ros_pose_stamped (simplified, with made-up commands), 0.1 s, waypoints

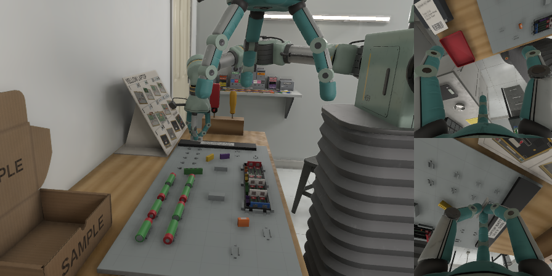R 588 -259 73, 1 -3 -100, -13 -99 3, 2, tips 0 -11 146, 7 5 145, -6 5 145. L 424 424 335, 0 0 -100, 17 -99 0, 142, tips 0 82 147, 71 -41 147, -71 -41 147. Base. Camera 450 828 376, 9 -96 -27, -99 -10 3
right_pose: {position: {x: 0.5877, y: -0.2588, z: 0.0728}, orientation: {x: 0.998, y: -0.063, z: 0.006, w: 0.015}}
right_gripper: {position: 0.0023}
right_thumb: {thumb_x: 0.0000, thumb_y: -0.0109, thumb_z: 0.1463}
right_index: {index_x: 0.0070, index_y: 0.0050, index_z: 0.1451}
right_middle: {middle_x: -0.0062, middle_y: 0.0050, middle_z: 0.1453}
left_pose: {position: {x: 0.4238, y: 0.4238, z: 0.3346}, orientation: {x: -0.996, y: -0.084, z: 0.001, w: 0.002}}
left_gripper: {position: 0.1421}
left_thumb: {thumb_x: 0.0000, thumb_y: 0.0820, thumb_z: 0.1466}
left_index: {index_x: 0.0711, index_y: -0.0410, index_z: 0.1465}
left_middle: {middle_x: -0.0711, middle_y: -0.0410, middle_z: 0.1465}
base: {forward: 0.0000, left: 0.0000, turn_left: 0.000}

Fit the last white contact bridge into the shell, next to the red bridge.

right_pose: {position: {x: 0.5407, y: -0.2135, z: 0.0727}, orientation: {x: 0.997, y: -0.054, z: 0.012, w: 0.046}}
right_gripper: {position: 0.0000}
right_thumb: {thumb_x: 0.0000, thumb_y: -0.0040, thumb_z: 0.1434}
right_index: {index_x: 0.0030, index_y: 0.0019, index_z: 0.1420}
right_middle: {middle_x: -0.0022, middle_y: 0.0009, middle_z: 0.1423}
left_pose: {position: {x: 0.4236, y: 0.4245, z: 0.3344}, orientation: {x: -0.996, y: -0.084, z: 0.001, w: 0.002}}
base: {forward: -0.0001, left: 0.0002, turn_left: 0.000}
